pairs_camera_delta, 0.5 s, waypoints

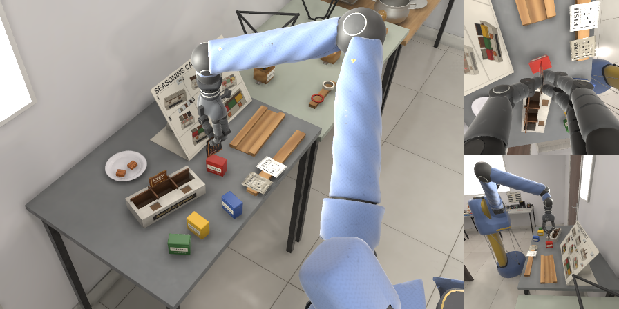R -62 -59 1662, 3 71 70, 66 51 -55, 0, tips 0 -11 177, 15 11 178, -15 11 178. Base. Camera 1333, 0 -69 -72

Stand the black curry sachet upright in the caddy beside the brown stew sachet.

position x=-126 y=+52 z=-20 rotation rx=-0.8 ry=+3.0 rz=+3.0 thumb thumb_x=+0 thumb_y=+10 thumb_z=-4 index index_x=+0 index_y=-8 index_z=-3 middle middle_x=+0 middle_y=-7 middle_z=-3 | base forward=+0 left=+0 turn_left=+0.0
